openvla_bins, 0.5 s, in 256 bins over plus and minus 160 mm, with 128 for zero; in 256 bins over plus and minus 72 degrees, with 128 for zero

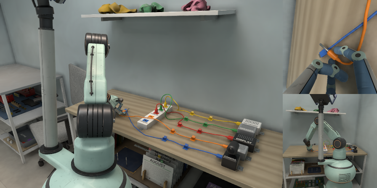R -123 109 1347, 58 52 62, -59 80 -12, 29, tips 0 29 103, 23 6 147, -11 11 146. Base. Camera 622, -3 -93 -37

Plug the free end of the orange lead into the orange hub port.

128 123 126 128 128 128 63 128 128 128 127 130 128 126 126 128 128 128 128
